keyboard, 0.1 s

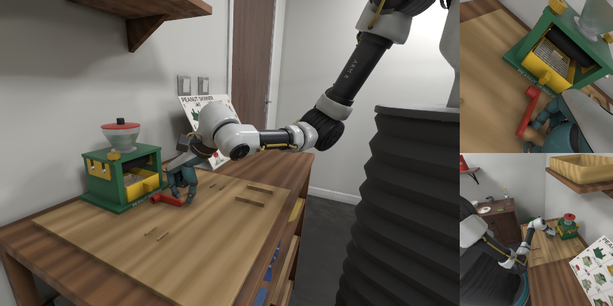R -112 276 500, 6 100 -3, -89 7 45, 7, tips 15 31 124, 16 63 125, 6 44 70, -10 40 62, -21 39 56. Base. Camera 303, 1 29 96, 100 -2 0

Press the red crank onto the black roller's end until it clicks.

> d5 s2 x7 middle 0 0 -2 ring 0 0 -2 little -1 -1 -1
